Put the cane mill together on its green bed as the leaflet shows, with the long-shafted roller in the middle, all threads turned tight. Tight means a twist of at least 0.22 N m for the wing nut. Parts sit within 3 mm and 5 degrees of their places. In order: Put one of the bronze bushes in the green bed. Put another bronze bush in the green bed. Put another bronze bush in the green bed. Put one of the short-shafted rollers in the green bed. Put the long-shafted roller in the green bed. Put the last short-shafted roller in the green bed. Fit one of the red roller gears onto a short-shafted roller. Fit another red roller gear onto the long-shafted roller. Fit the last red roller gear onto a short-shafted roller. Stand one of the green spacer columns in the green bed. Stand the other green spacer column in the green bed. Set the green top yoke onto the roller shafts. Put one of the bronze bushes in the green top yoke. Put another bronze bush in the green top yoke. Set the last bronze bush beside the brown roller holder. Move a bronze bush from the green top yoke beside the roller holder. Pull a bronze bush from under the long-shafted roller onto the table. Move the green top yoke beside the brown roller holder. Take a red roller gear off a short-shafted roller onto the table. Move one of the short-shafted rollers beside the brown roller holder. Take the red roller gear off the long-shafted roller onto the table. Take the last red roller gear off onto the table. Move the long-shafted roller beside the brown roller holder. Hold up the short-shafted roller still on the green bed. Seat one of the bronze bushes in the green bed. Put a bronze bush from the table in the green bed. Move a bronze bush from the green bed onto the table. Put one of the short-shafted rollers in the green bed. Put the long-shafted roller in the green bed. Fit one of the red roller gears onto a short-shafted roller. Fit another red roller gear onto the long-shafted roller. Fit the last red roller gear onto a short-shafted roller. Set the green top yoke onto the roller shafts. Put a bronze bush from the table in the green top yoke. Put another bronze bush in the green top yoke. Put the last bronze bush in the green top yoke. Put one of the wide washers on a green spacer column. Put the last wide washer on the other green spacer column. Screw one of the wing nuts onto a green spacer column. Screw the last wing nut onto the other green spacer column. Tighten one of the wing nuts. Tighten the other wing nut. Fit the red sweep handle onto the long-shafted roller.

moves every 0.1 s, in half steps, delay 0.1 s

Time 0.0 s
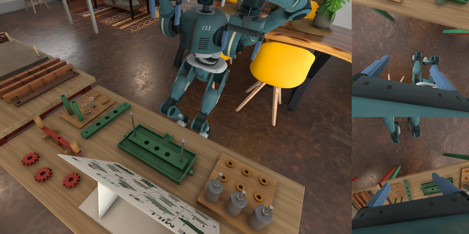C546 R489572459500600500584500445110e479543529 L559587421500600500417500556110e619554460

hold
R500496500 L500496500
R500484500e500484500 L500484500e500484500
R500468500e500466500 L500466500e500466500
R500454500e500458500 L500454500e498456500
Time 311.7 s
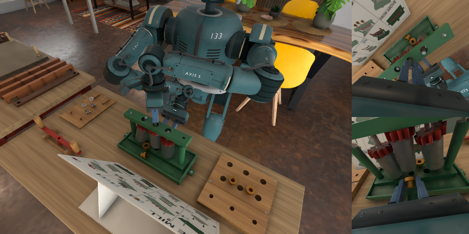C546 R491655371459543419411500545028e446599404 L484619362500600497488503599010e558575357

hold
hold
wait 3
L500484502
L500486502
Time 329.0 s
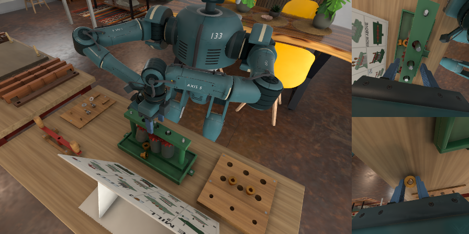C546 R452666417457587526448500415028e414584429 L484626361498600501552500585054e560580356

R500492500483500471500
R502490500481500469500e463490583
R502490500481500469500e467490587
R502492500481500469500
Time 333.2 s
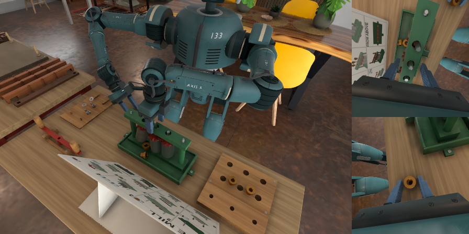C546 R453665416552579467447499415044e404588499 L484626361498600501552500585054e560580356

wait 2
R496496502
R492488506
R486476506500500498500
R480464505498500494500
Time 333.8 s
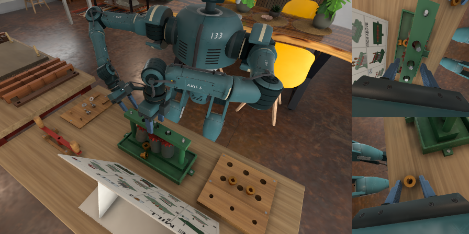C546 R452664417552579467447499415046e405588500 L484626361498600501552500585054e560580356

R478458495494500488500
R483456477487500480500
R487454460483500475500
R488452454483500471500
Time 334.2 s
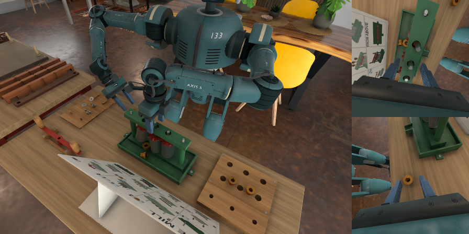C546 R448655415559572463447500415046e406588505 L484626362498600501552500585054e560580356

R492454454481500471500
R494456450481500471500
R498462446481500471524
R506470440481500475500
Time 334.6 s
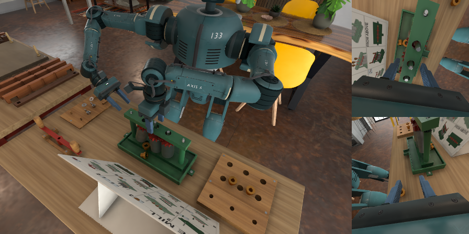C546 R446645405573552455448499415046e404587499 L484626362498600501552500585054e560580356

R514478435481500479500
R520484433481500483500
R524490437484500487500
R528496443486500489500e494510436
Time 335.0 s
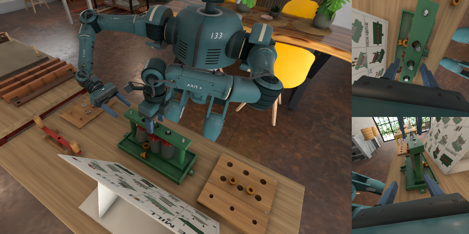C546 R449639391580532450448496415070e401588486 L484626361498600501552500585054e560580356

R532500449490500490500e496510444
R535506459494502494500e498510454
R533508469
R529506479498500500500
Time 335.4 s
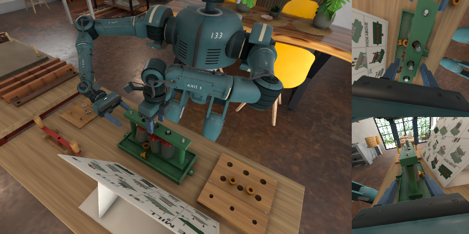C546 R456639380582523447448493415070e400591474 L484627361499600501552500585054e560580356

R523506485
R514504492
R506502496
hold
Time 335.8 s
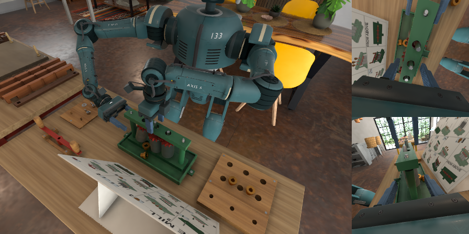C546 R461641377582522447448492415070e400592470 L484626361498600501552500585054e560580356

hold
hold
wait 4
R508502494
R517502485500500502492
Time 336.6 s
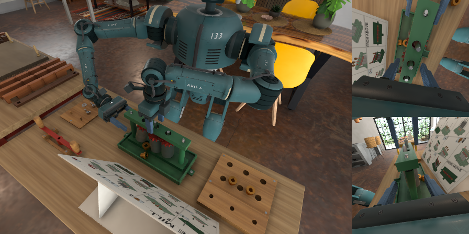C546 R461641377582522447447492415070e400592470 L484626361498600501552500585054e560580356

R525504481
R527506479500500502500
R527506481
R525506483
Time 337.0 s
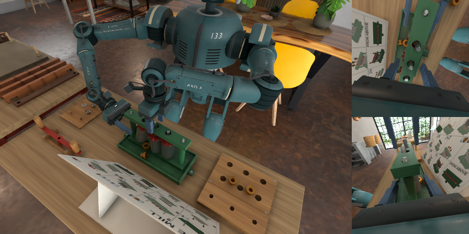C546 R466642372582523447448492415063e401593465 L484626361498600501552500585054e560580356

R523508485
R522506487
R516504489
R510504494
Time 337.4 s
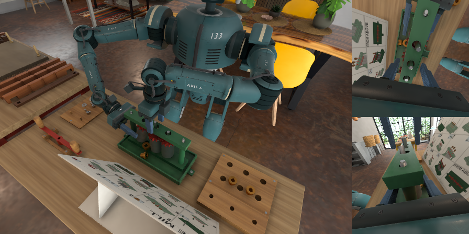C546 R471643369582523447448492415062e402595460 L484626361498600501552500585054e560580356

R508504494
R506502496
hold
R500500500
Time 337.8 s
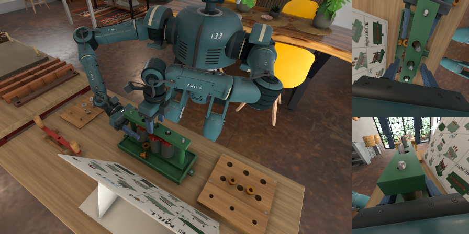C546 R473643368582523447448492415062e402596459 L484626361498600501552500585054e560580356

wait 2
R500500500500500500460
R500500500500500500460
R500500500500500500460
R500500500500500500460
R500500500500500500490
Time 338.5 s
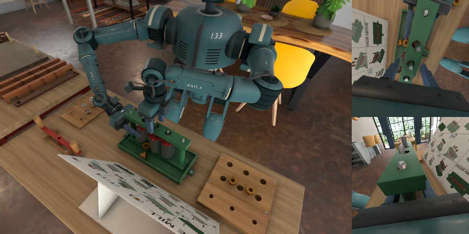C546 R473643368582523447448492415048e402596459 L484626361498600501552500585054e560580356

R500500500500500500490
R500500500500500500490
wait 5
L500506500498500502500
L500512500498502502500
R498500498502500498500 L500514502498502502500
L500514502496502504500
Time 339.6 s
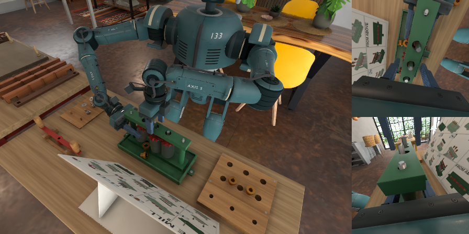C546 R473643368582523447448492415047e402596459 L484628361497600500553501585054e560581356

R498500498502500498500 L500512500
L500510500498502502460
R498500498502500496500 L500506500498502500460
L500502500500500500460
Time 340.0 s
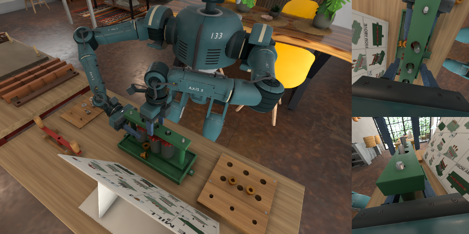C546 R473643368582523448448493415047e402596458 L484630362495600498554504584054e561582355

L500500500500500500460
L500500500500500500490
L500500500500500500490
L500500500500500500490
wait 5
L500498500502500498500
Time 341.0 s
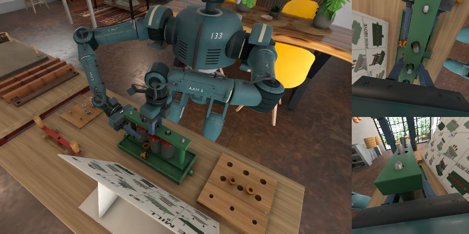C546 R472643368582523448448495415047e402596458 L484630362495600498554504584040e561582355

L500494500
L500492500
L500488500500500498500
L500486500502502496500
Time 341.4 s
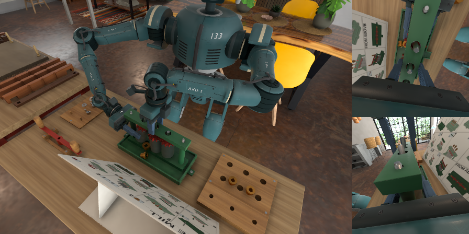C546 R472643368582522448448495415047e402596458 L484630362496600499554503584040e561583355

L498484500
L498484500
L500482500500500500500
L500482500
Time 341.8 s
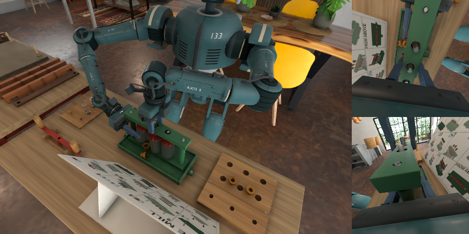C546 R472643368582522448448495415047e402596458 L484629362498600500555501584040e560582356

R500500500 L500476502
L500476502
L500478500500500500500
L500482500
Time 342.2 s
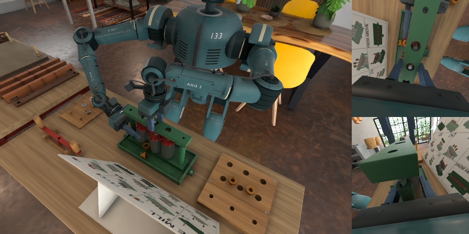C546 R472643368583522448448495415047e402596458 L484625362498600500555501584040e559580356

L498482500
L500484502
L500484502
L500482502
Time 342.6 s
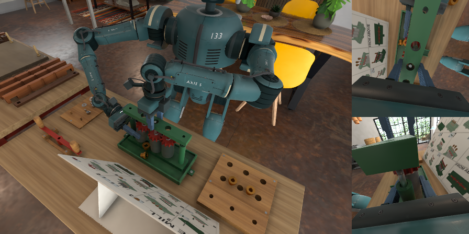C546 R472643368583522448448495415047e402596458 L484624362499600500555501584040e559579356

L500482500
L500484500
L500488500
hold
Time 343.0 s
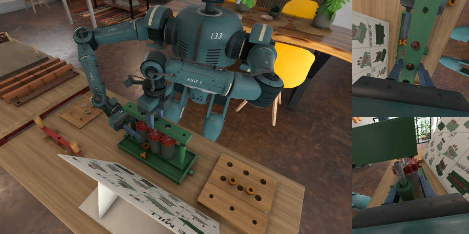C546 R472643368582522448448495415047e402596458 L484622362498600500555501584040e559578356

hold
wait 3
L500480500
L500468502
L502460502
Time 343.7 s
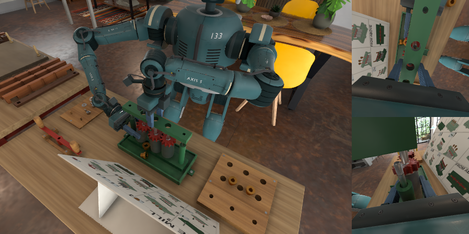C546 R472643368582522448448495415047e402596458 L484620362498600500555501584040e559578356

L506462502
L514470501498500500500
L526478505e522484495
L538488505e536492491
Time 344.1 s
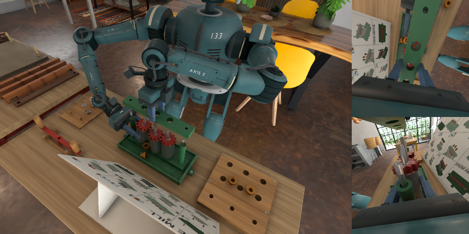C546 R472643368582522448448495415047e402596458 L486614362499600499555501584040e560575356

L546494502e544500488
L554504502500500498500e550506488
L560510500e560510488
L566516498e564512490
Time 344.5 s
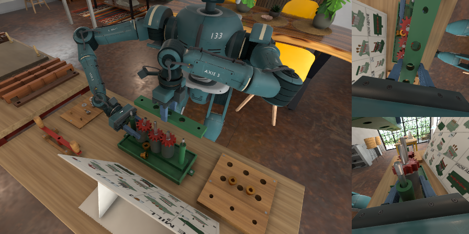C546 R472643368582522448448495415047e402596458 L498616363499600499555501584040e572576353

L570520495e572516491
L574526493e574518495
L576530489e580522499
L580534485498500498500e580520505
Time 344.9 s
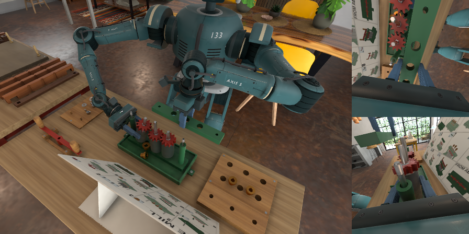C546 R472643368582522448448495415047e402596458 L512621361499600499555501584040e584579352

Re500496496 L583538483e586520511
Re500494496 L583542481e587524517
L581542479e587520521
L583546477e583520529
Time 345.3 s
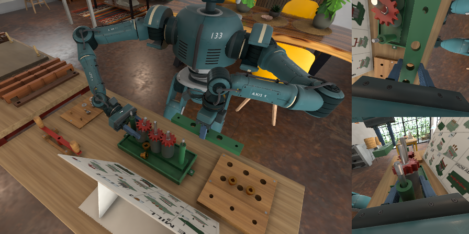C546 R472643368582523448448495415047e402595458 L530632357499600499555502584040e603584354

L583546473e579518533
L583548469498498498500e575518537
L581548467e569514540
L579546465e566510542
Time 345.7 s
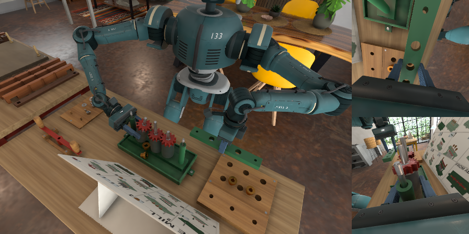C546 R472643368582523448448495415047e402595458 L548644351500600498555502584040e621589362

L575546461e553506538
L569544462
L559538464
L543526472498500498500
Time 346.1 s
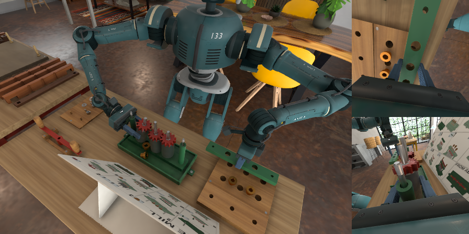C546 R472643368582523448448495415047e402595458 L563655343500600498555502584040e633591370

L527516479
L514506488
L506502496
hold
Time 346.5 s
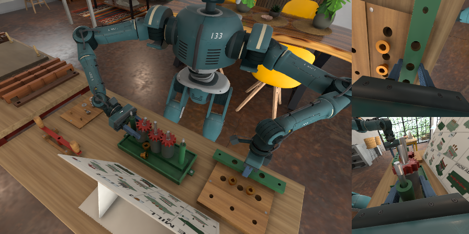C546 R472643368582523448448495415047e402595458 L569660339500600497555502584040e636593373

L498494500
L498492500
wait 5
L498492502
hold
